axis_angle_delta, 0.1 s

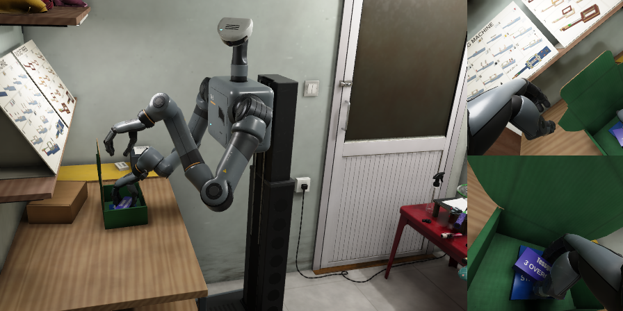R 476 -88 40, 0 -1 -100, 89 -45 1, 43, tips 17 15 123, 26 74 125, 6 74 125, -15 74 121. L 502 65 313, 25 -6 -97, -96 14 -25, 28, tips 17 -24 124, 26 -69 125, 6 -69 125, -15 -69 121. Base. Camera 639 1490 807, -34 -88 -34, -94 35 4

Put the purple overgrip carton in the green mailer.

right position: 0.0 -0.1 -0.7; rotation: 0.45 -0.62 -0.64 0.2; gripper: 2.9; thumb: 0.0 0.8 -0.1; index: 0.0 -0.4 0.0; middle: 0.0 -0.2 0.0; ring: 0.0 -0.2 0.0
left position: 0.0 0.0 0.0; gripper: 2.8; thumb: 0.0 -0.1 0.0; index: 0.0 0.0 0.0; middle: 0.0 0.1 -0.1; ring: 0.0 0.0 0.0
base: 0.0 0.0 0.0
